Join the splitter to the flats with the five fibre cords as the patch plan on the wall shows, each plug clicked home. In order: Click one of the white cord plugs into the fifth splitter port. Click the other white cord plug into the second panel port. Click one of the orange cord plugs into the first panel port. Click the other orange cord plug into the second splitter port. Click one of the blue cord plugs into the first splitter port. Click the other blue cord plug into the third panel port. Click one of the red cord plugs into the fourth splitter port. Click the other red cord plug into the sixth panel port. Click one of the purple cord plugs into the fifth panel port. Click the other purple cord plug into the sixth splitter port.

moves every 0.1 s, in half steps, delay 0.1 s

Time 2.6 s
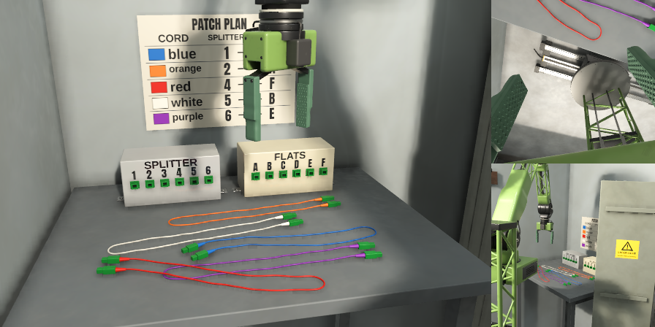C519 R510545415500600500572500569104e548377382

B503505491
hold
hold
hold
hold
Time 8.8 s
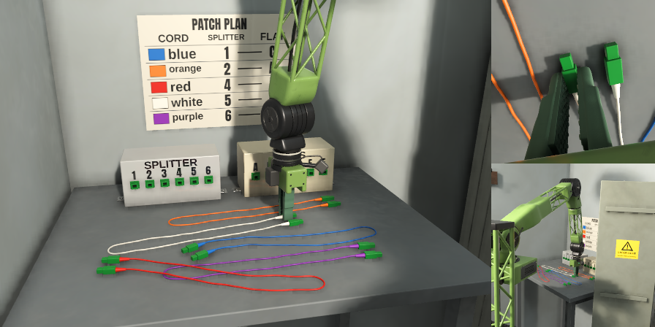C519 R519617479500600500533500406011e539445447

R494430500500496500500
R484418502500488500500
R468432503500478500500
R456456501500468500500
R450480503500464500500
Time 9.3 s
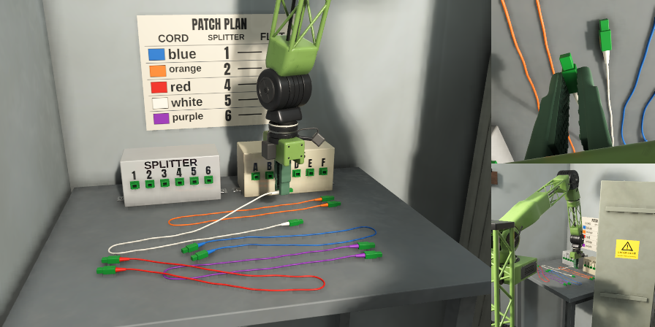C519 R515600479500600500541500409011e541431440

R452492503500464500500
R452498503500464500500
R450500503500464502500
R452498503500464502500
R452498503500464500500
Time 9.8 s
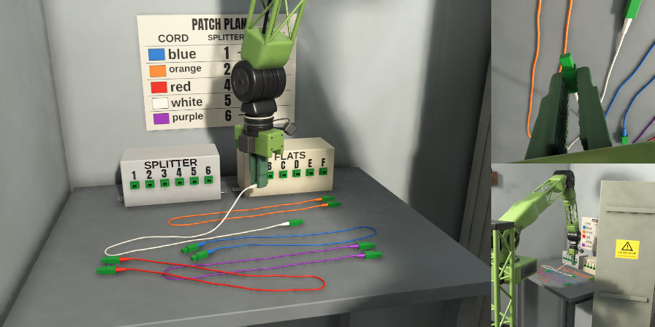C519 R502598480500600500569500428011e534432436

R450500501500464500500
R450500503500464500500
R452500503500464500500
R450500503500466502500
R452500501500466502500
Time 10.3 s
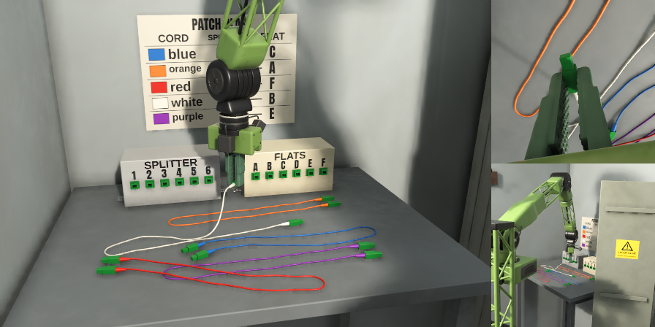C519 R489597480500600500590500456011e527436433

R454498503502464500500
R450500503502464500500
R450502503500464500500
R454504507500466502500
R460506509500468502500
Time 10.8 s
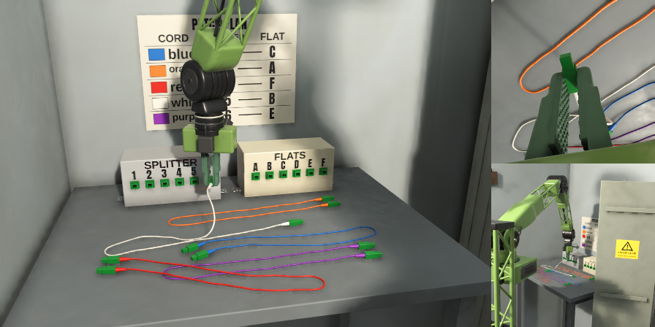C519 R475597481500600500599500488011e521440430

R466510515500472500500
R472516523500476500500
R481522528500480500500
R487524530500486500500
R493520524500490500500
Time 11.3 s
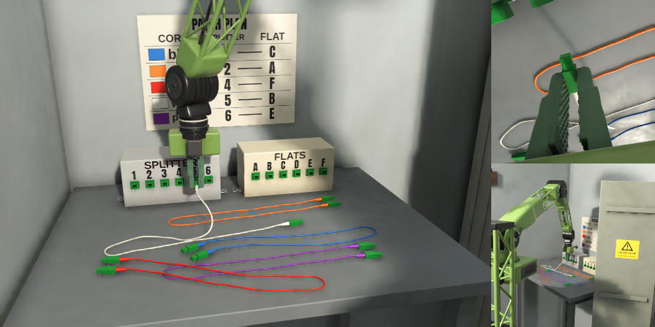C519 R467601486500600500599500513011e517449432

R496516518502494502500
hold
hold
R500500500
hold
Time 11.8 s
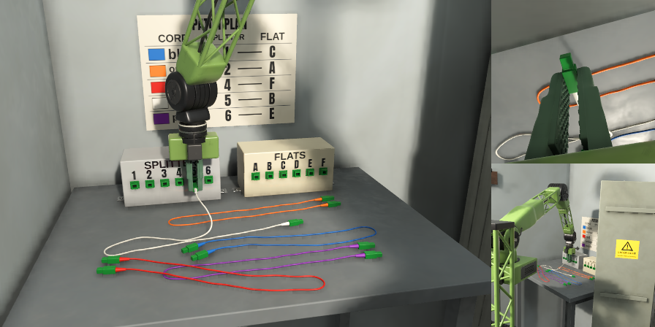C519 R466604490499600500598501518011e517453434

hold
R500500504498498498500
R500500510498498496500
R500502514
R498502516
R496500516
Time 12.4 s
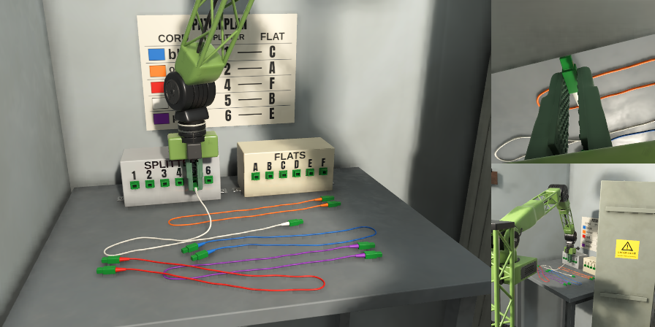C519 R466604492501600499598499519011e517455435

R498500514
R498500514
R496500516
R496502520
R494502522
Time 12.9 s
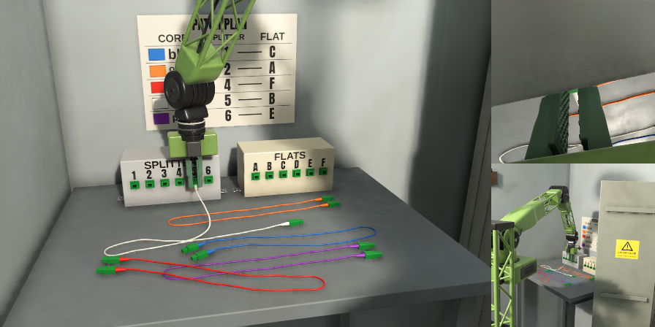C519 R465604495501600499598499519011e517457436

R494502522
R494502518
hold
hold
R496502510
R498502504
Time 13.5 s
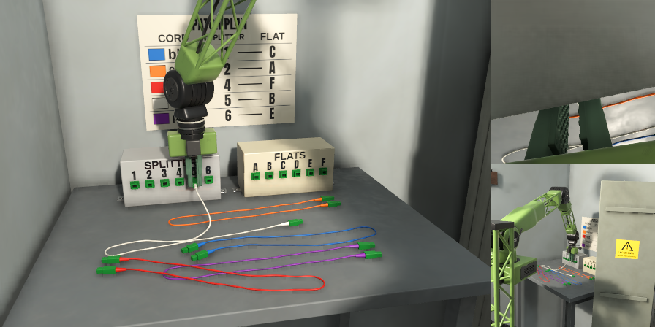C519 R465604497502600498598499519011e517458437

R498502502
R500502500
hold
hold
R502502500500500500515
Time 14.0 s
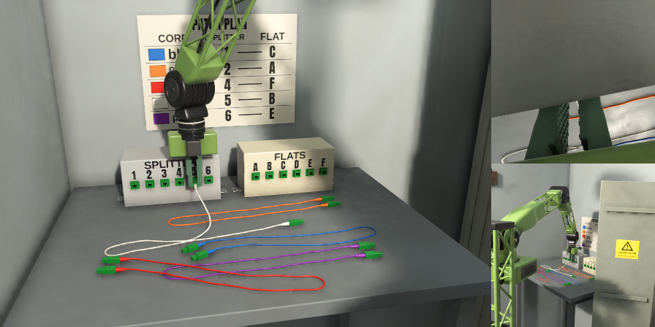C519 R465604497501600500598499519011e517457437

R500502502498500498500
R500500502
hold
hold
hold
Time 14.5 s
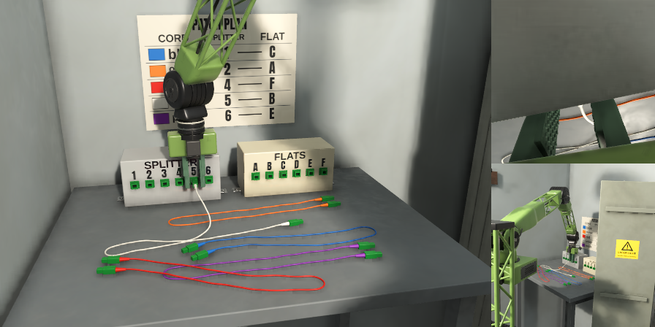C519 R465604497502600499598499519026e517458437

hold
R504480490
R508460482500504500500
R525456473502516500500
R543470467500528500500
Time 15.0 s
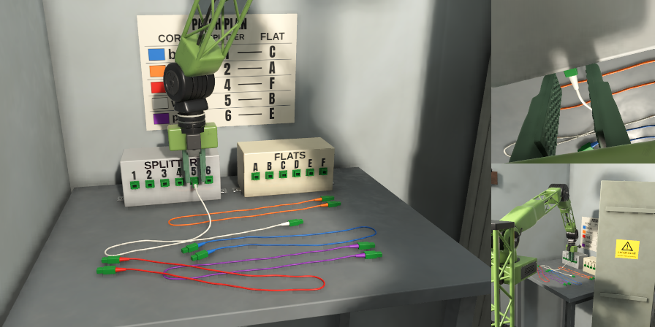C519 R466598494501600499599499516026e518453435

R551486471500534502500
R553498475500536500500
R553506475500538500500
R551506475500538500500
R553502475500538500500
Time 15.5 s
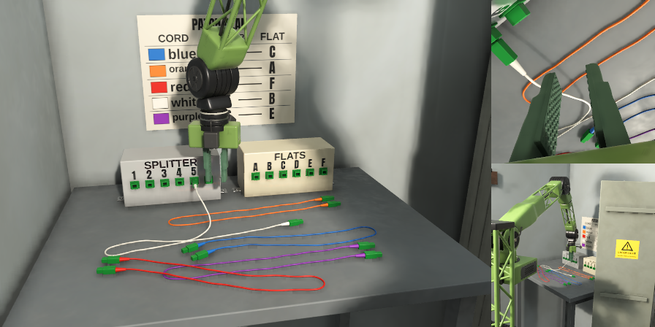C519 R480597487500600499599500483026e524442434

R553506475500538500500
R553506477500538500500
R553504477500538500500
R553504475500538500500
R553506475500538500500
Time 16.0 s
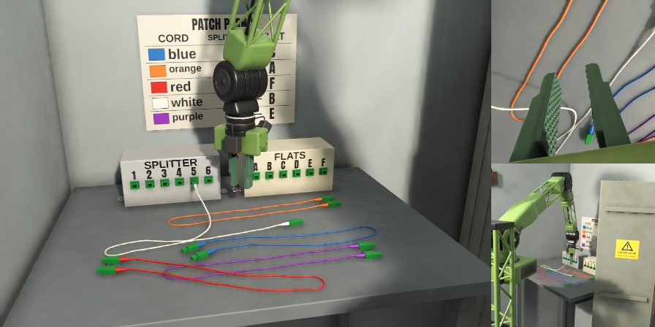C519 R495598480500600500586500449026e530435434

R553506477500538500500
R553504477500538500500
R553504475500538500500
R553506475498536498500
R550506479498534498500
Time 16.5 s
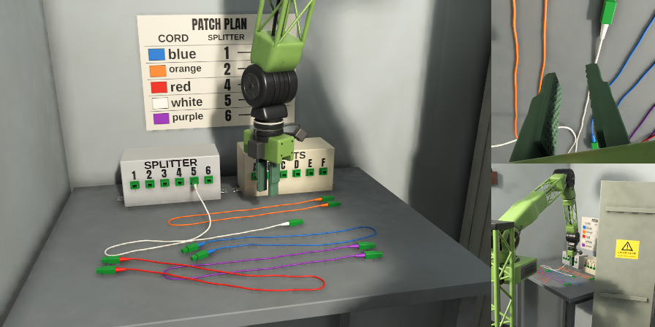C519 R509599473499600500562501422026e536430436

R542506483500530500500
R530502485500522500500
R520502490500514500500
R512500496500508500500
hold
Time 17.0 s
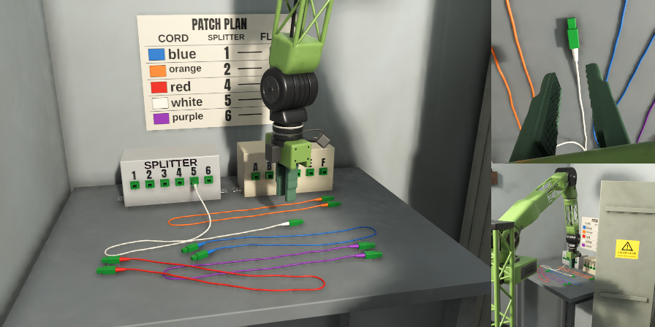C519 R518600469499600500544500410026e540428437

R500500500
hold
hold
hold
R508516502500506498500
R514532504500514498500
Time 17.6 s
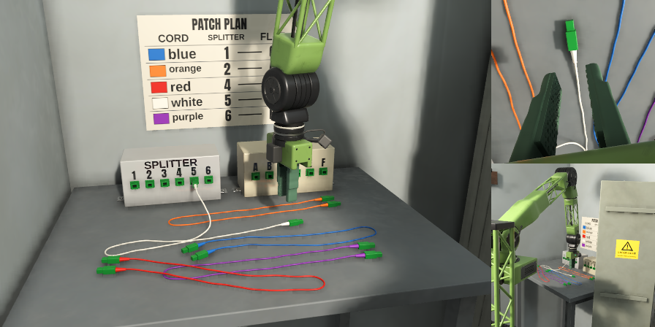C519 R518600469499600500544500410026e540428437

R516546506500516500500
R514552504500514500500
R508550502
R502542502500504500500
R500530500
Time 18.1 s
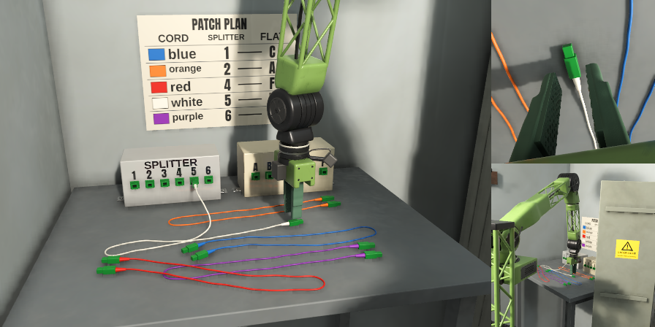C519 R522612470500600500533500406026e539438443

R500520500
R500512500
hold
hold
R500498500500500500474
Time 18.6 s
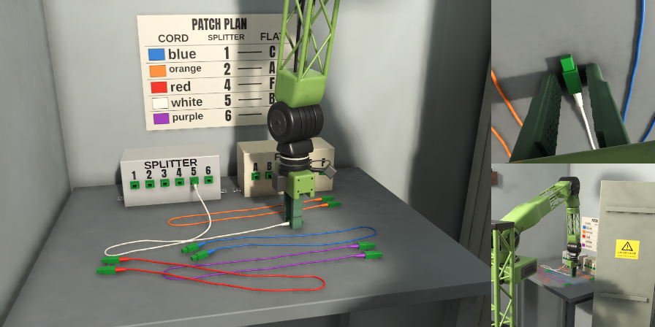C519 R522617470500600500532500405026e538442445

R500500500
hold
hold
hold
hold
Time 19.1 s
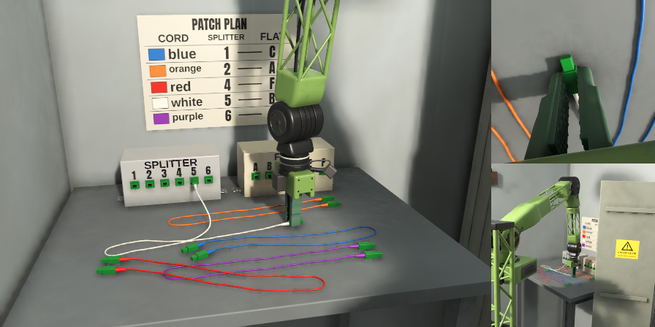C519 R522617470500600500532500405011e538442445

hold
hold
R500480500500494500500
R498460502500486500500
R496448506500478500500
R496454510500470498500
